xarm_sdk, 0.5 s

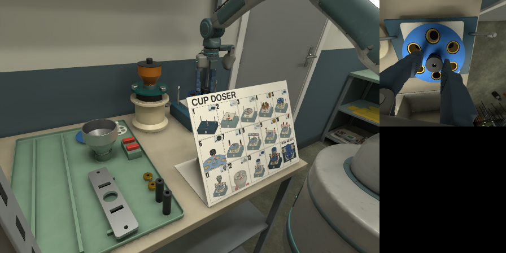R 709 -35 149, -3 -7 -100, -32 -94 8, 43. Base. Camera -3 557 483, 70 -50 -50, -54 -84 8
arm.set_servo_cartesian([708.6, -34.9, 148.7, 175.6, 0.1, -18.8])
arm.set_gripper_position(408)
base.move(0.0, 0.0, 0.0)

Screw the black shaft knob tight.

arm.set_servo_cartesian([709.8, -34.9, 148.3, 175.4, -0.2, -16.7])
arm.set_gripper_position(240)
base.move(0.0, -0.1, 0.0)
